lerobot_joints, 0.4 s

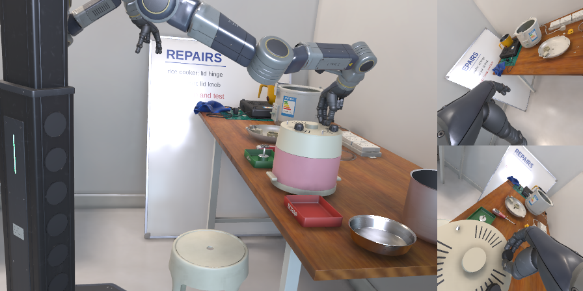R joints 59 70 -53 34 85 -83 -77, 547 -513 207, 0 1 -100, 73 68 0, 18, tips 16 31 124, 24 64 125, 7 65 125, -10 42 56, -22 42 51. L joints 48 66 -59 108 47 -97 37, 514 217 348, 0 0 -100, -100 0 0, 96, tips 15 12 123, 23 -106 124, 6 -106 125, -10 -40 66, -21 -39 60. Torso joints 639. Base. Camera -701 -907 460, 81 51 -28, 55 -83 9
{"right_j1.pos": 58.8, "right_j2.pos": 69.8, "right_j3.pos": -53.3, "right_j4.pos": 34.2, "right_j5.pos": 85.1, "right_j6.pos": -82.5, "right_j7.pos": -76.8, "right_grip.pos": 19, "right_thumb_x.pos": 15.8, "right_thumb_y.pos": 31.1, "right_thumb_z.pos": 123.7, "right_index_x.pos": 24.0, "right_index_y.pos": 63.7, "right_index_z.pos": 124.8, "right_middle_x.pos": 6.5, "right_middle_y.pos": 64.9, "right_middle_z.pos": 124.8, "right_ring_x.pos": -10.5, "right_ring_y.pos": 42.1, "right_ring_z.pos": 56.2, "right_little_x.pos": -21.9, "right_little_y.pos": 41.7, "right_little_z.pos": 51.0, "left_j1.pos": 48.3, "left_j2.pos": 66.2, "left_j3.pos": -58.6, "left_j4.pos": 107.8, "left_j5.pos": 46.5, "left_j6.pos": -97.4, "left_j7.pos": 37.2, "left_grip.pos": 100, "left_thumb_x.pos": 15.1, "left_thumb_y.pos": 12.3, "left_thumb_z.pos": 123.0, "left_index_x.pos": 23.2, "left_index_y.pos": -105.5, "left_index_z.pos": 124.3, "left_middle_x.pos": 5.9, "left_middle_y.pos": -106.2, "left_middle_z.pos": 125.3, "left_ring_x.pos": -10.0, "left_ring_y.pos": -40.3, "left_ring_z.pos": 66.4, "left_little_x.pos": -21.0, "left_little_y.pos": -38.6, "left_little_z.pos": 59.9, "t1.pos": 638.7, "forward.pos": 0.0, "left.pos": 0.0, "turn_left.pos": 0.0}

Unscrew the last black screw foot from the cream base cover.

{"right_j1.pos": 62.9, "right_j2.pos": 66.4, "right_j3.pos": -53.9, "right_j4.pos": 43.9, "right_j5.pos": 81.2, "right_j6.pos": -77.7, "right_j7.pos": -64.3, "right_grip.pos": 21, "right_thumb_x.pos": 16.0, "right_thumb_y.pos": 29.5, "right_thumb_z.pos": 123.7, "right_index_x.pos": 24.0, "right_index_y.pos": 65.3, "right_index_z.pos": 124.8, "right_middle_x.pos": 6.2, "right_middle_y.pos": 66.7, "right_middle_z.pos": 124.7, "right_ring_x.pos": -10.4, "right_ring_y.pos": 41.5, "right_ring_z.pos": 56.2, "right_little_x.pos": -21.4, "right_little_y.pos": 41.6, "right_little_z.pos": 51.2, "left_j1.pos": 48.3, "left_j2.pos": 66.2, "left_j3.pos": -58.6, "left_j4.pos": 107.8, "left_j5.pos": 46.6, "left_j6.pos": -97.4, "left_j7.pos": 37.2, "left_grip.pos": 100, "left_thumb_x.pos": 15.1, "left_thumb_y.pos": 12.0, "left_thumb_z.pos": 123.1, "left_index_x.pos": 23.1, "left_index_y.pos": -105.7, "left_index_z.pos": 124.2, "left_middle_x.pos": 6.0, "left_middle_y.pos": -106.2, "left_middle_z.pos": 125.3, "left_ring_x.pos": -10.1, "left_ring_y.pos": -40.5, "left_ring_z.pos": 66.3, "left_little_x.pos": -20.7, "left_little_y.pos": -38.5, "left_little_z.pos": 59.9, "t1.pos": 638.8, "forward.pos": 0.1, "left.pos": 0.0, "turn_left.pos": 0.0}
